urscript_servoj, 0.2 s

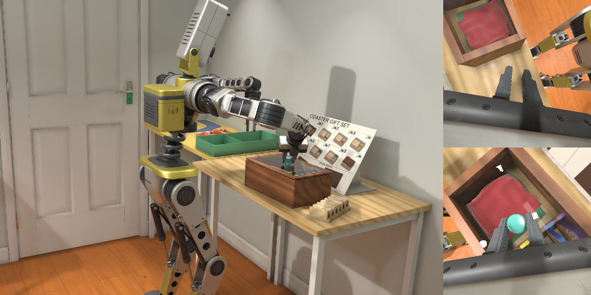R joints 29 92 -46 123 106 -46 -43, 357 -276 140, 25 52 -82, 90 -44 -1, 29. L joints 85 24 -81 106 108 -76 -43, 333 -41 224, -28 -42 -86, -83 55 1, 18. Torso joints 434. Base. Camera -922 -1793 686, 52 82 -25, 85 -53 4
servoj([0.5019, 1.5996, -0.8052, 2.1528, 1.8457, -0.8112, -0.7450]) # right
rq_move(188) # right
servoj([1.4836, 0.4192, -1.4175, 1.8453, 1.8910, -1.3181, -0.7583]) # left
rq_move(213) # left
set_torso([0.434])
set_base([0.000, 0.000, 0.0000])

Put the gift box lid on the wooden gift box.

servoj([0.4931, 1.6031, -0.8135, 2.1515, 1.8506, -0.7889, -0.7614]) # right
rq_move(211) # right
servoj([1.4832, 0.4198, -1.4174, 1.8448, 1.8911, -1.3182, -0.7593]) # left
